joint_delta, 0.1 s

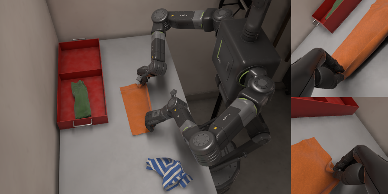R joints 73 34 -98 111 46 -108 140, 415 -186 45, 0 0 -100, 47 -88 0, 0, tips 18 41 125, 22 54 127, 3 46 125, -13 47 122, -28 49 109. L joints 83 38 -115 121 28 -63 91, 405 94 37, 1 -1 -100, -97 25 -1, 0, tips 13 -44 123, 22 -52 126, 2 -50 126, -12 -47 122, -28 -49 109. Torso joints 361. Base. Camera 555 841 1234, -9 -61 -79, -99 15 0

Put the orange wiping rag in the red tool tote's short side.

R495503498511497496507500t504543475i496472486m502491494r500500500l500500500 L494504499513490491506501t508463477i496527486m503514492l500500500 B500500500
